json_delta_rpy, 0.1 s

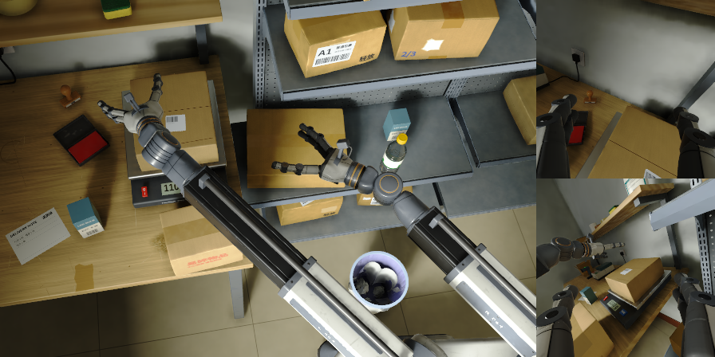R 591 359 464, 50 86 -7, 80 -50 -33, 126, tips 0 -75 146, 12 74 147, -12 74 147. L 747 744 481, 85 38 -36, 45 -88 16, 126, tips 0 75 145, 12 -74 147, -12 -74 147. Camera -76 479 1680, 43 -4 -90, -5 -100 2

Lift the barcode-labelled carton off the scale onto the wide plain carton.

{"right": {"position": {"x": 0.0, "y": -0.1, "z": -8.2}}, "left": {"position": {"x": 0.1, "y": 0.2, "z": -8.3}}}
